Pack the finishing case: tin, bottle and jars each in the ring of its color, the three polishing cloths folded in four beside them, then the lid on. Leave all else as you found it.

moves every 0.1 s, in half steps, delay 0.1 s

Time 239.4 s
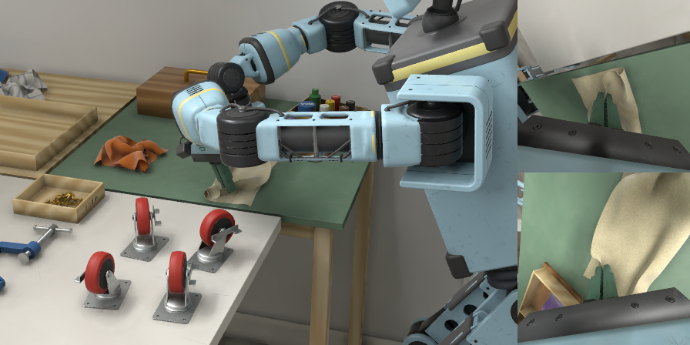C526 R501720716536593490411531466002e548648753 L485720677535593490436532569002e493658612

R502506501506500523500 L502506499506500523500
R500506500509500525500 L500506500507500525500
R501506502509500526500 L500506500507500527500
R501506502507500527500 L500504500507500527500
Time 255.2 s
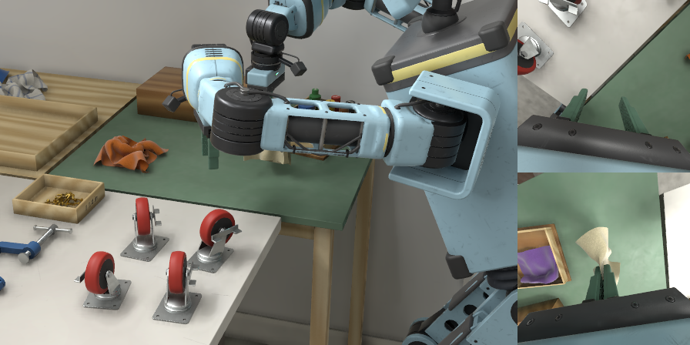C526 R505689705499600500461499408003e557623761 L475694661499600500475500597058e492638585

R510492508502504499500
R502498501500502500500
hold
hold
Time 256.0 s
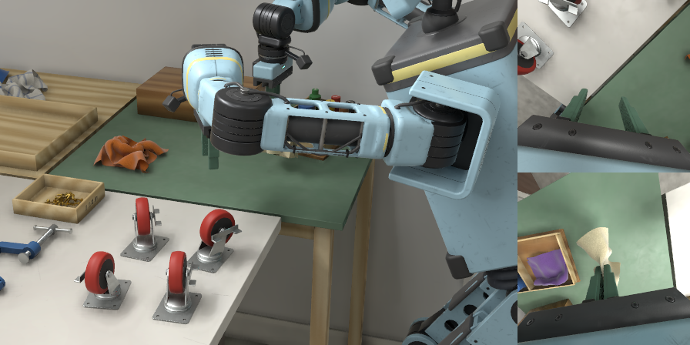C526 R507687708500600500457500410003e560622763 L475694661499600500475500597058e492638585

hold
hold
hold
hold
R508500514504502499500
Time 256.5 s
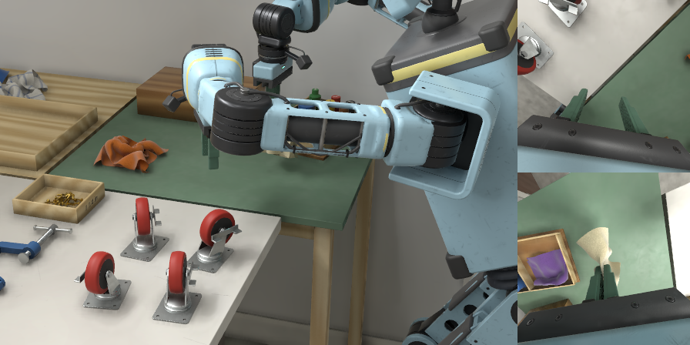C526 R507687708500600500457500410003e560622763 L475694661499600500475500597058e492638585

R517498531507504496500
R525496547509506494500e524484518
R532498556511506493500
R533498561512508492500
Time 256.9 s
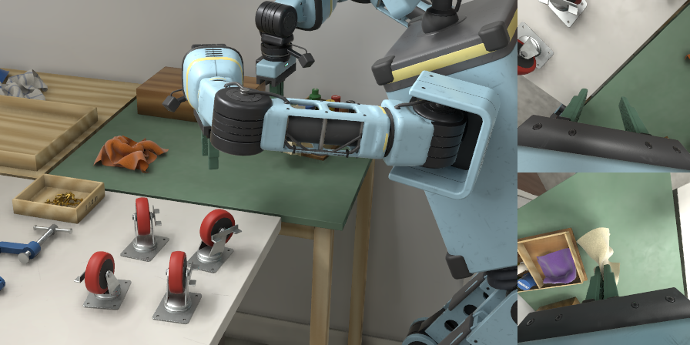C526 R511686714503600504455505411003e563620766 L475694661499600500475500597058e492638585

R534498563514508492500
R533496561514508492500
R535496561514508492500
R535496561514508492500e531490521
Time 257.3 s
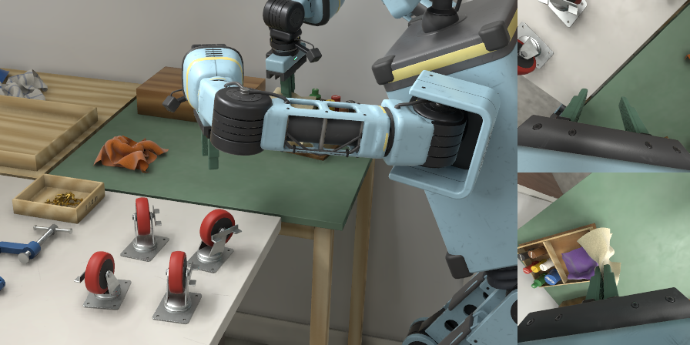C526 R518686727509599514450516415003e569619771 L475694661499600500475500597058e492638585

R533496561514506492500e530490519
R533500561514506492500e525496516
R533504561516506489500e526500518
R534504563517504487500e520500513
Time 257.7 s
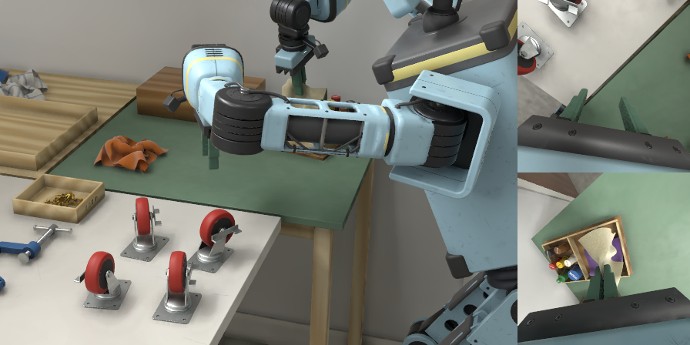C526 R526685741515596523447528420003e576618776 L475694661499600500475500597058e492638585

R534506563517504487500e520500513
R533512559518504489500
R529518554516504489500
R521524538509502494500
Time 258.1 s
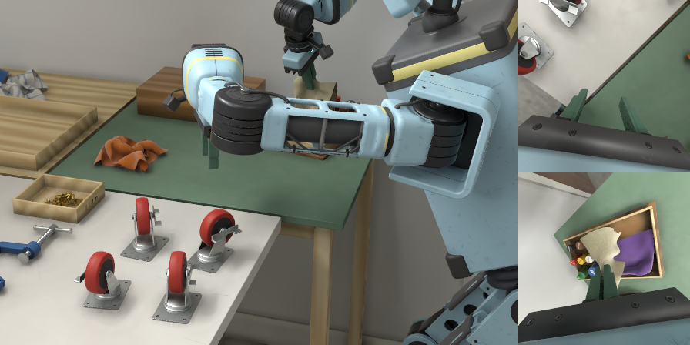C526 R533687755524591535448542426003e580618779 L475694661499600500475500597058e492638585

R510522520
R504514507
hold
R500500500
